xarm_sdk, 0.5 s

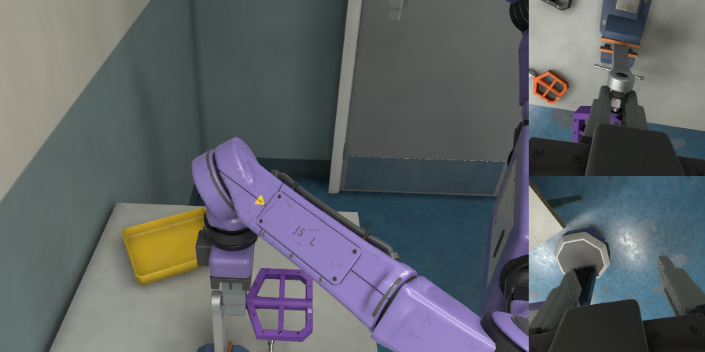R 425 -405 433, 0 0 -100, 0 -100 0, 94. L 469 370 257, 0 0 -100, 34 -94 0, 18. Base. Camera 256 780 811, 31 -74 -60, -92 -39 1
right.set_servo_cartesian([424.8, -404.6, 432.6, -179.9, 0.0, 0.0])
right.set_gripper_position(850)
left.set_servo_cartesian([468.9, 370.2, 257.1, -179.8, -0.1, 20.1])
left.set_gripper_position(161)
base.move(0.0, 0.0, 0.0)

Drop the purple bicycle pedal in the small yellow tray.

right.set_servo_cartesian([425.1, -404.4, 432.7, -180.0, 0.0, 0.0])
left.set_servo_cartesian([466.4, 373.3, 255.1, -238.5, 0.1, 20.4])
left.set_gripper_position(0)
